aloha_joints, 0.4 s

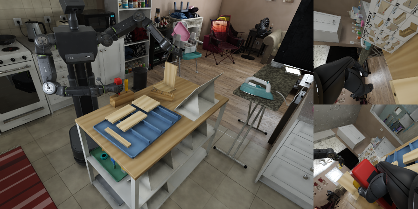R joints 27 7 -69 90 112 -21 5, 323 245 980, -58 81 0, 81 58 3, 8, tips 15 23 102, 15 49 100, 4 39 97, -12 43 98, -26 56 92. L joints 5 121 -41 90 57 -55 55, 304 760 1114, -45 47 -76, -64 -76 -9, 11, tips 12 -23 104, 13 -56 105, 6 -36 62, -8 -34 56, -18 -33 50. Torso joints 782. Base. Camera 1511 -101 1646, -71 41 -57, 45 89 7
[0.083, 2.104, -0.720, 1.576, 1.001, -0.961, 0.967, 0.14, 0.012, -0.023, 0.104, 0.013, -0.056, 0.105, 0.006, -0.036, 0.062, -0.008, -0.034, 0.056, -0.018, -0.033, 0.050, 0.474, 0.127, -1.196, 1.570, 1.960, -0.365, 0.088, 0.10, 0.015, 0.023, 0.102, 0.015, 0.049, 0.100, 0.004, 0.039, 0.097, -0.012, 0.043, 0.098, -0.026, 0.056, 0.092, 0.782, 0.000, 0.000, 0.000]

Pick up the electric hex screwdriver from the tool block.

[0.084, 2.104, -0.721, 1.577, 1.001, -0.961, 0.969, 0.14, 0.012, -0.023, 0.104, 0.012, -0.056, 0.106, 0.006, -0.036, 0.062, -0.008, -0.034, 0.056, -0.017, -0.033, 0.050, 0.788, 0.206, -1.448, 1.737, 1.832, -0.098, 0.542, 0.00, 0.017, 0.054, 0.090, 0.017, 0.033, 0.094, 0.005, 0.031, 0.092, -0.009, 0.032, 0.093, -0.022, 0.048, 0.091, 0.782, 0.000, 0.000, 0.000]
